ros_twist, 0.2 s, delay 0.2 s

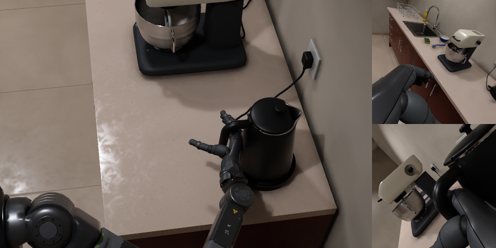R 349 -615 151, 81 57 -8, 58 -81 11, 96, tips 15 -12 123, 21 106 124, 4 106 126, -12 107 122, -28 103 103. L 387 24 385, -21 -77 -60, -97 24 2, 96, tips 15 12 123, 21 -106 124, 4 -106 125, -13 -107 122, -28 -104 102. Camera -610 -364 1445, 60 -12 -79, -15 -99 3

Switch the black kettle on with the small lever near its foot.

right_twist: {linear: {x: -0.064, y: -0.012, z: 0.006}, angular: {x: 0.11, y: -0.06, z: -0.43}}
right_gripper: {position: 0.096}
right_thumb: {thumb_x: 0.000, thumb_y: 0.000, thumb_z: 0.000}
right_index: {index_x: 0.000, index_y: 0.000, index_z: 0.000}
right_middle: {middle_x: 0.000, middle_y: 0.000, middle_z: 0.000}
right_ring: {ring_x: 0.000, ring_y: 0.000, ring_z: 0.000}
right_little: {little_x: 0.000, little_y: 0.000, little_z: 0.000}
left_twist: {linear: {x: 0.000, y: 0.000, z: 0.000}, angular: {x: 0.00, y: 0.00, z: 0.00}}
left_gripper: {position: 0.096}
left_thumb: {thumb_x: 0.000, thumb_y: 0.000, thumb_z: 0.000}
left_index: {index_x: 0.000, index_y: 0.000, index_z: 0.000}
left_middle: {middle_x: 0.000, middle_y: 0.000, middle_z: 0.000}
left_ring: {ring_x: 0.000, ring_y: 0.000, ring_z: 0.000}
left_little: {little_x: 0.000, little_y: 0.000, little_z: 0.000}
